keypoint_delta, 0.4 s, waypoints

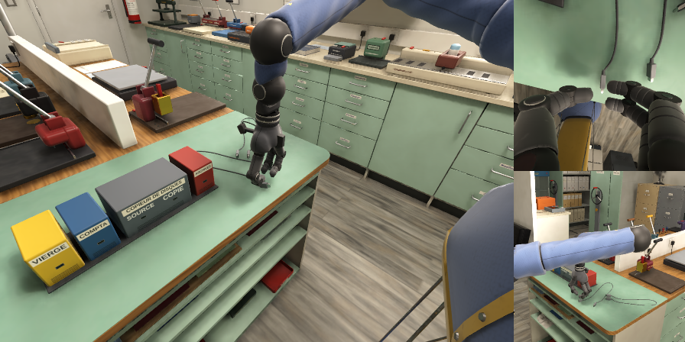R 28 461 576, -1 100 0, 52 0 85, 20, tips 0 -21 159, 15 21 160, -15 21 160. Camera 512, 1 61 80, 100 -1 0

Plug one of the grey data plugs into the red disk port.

R523502508445488511437496498t500505497i500495498m500496498
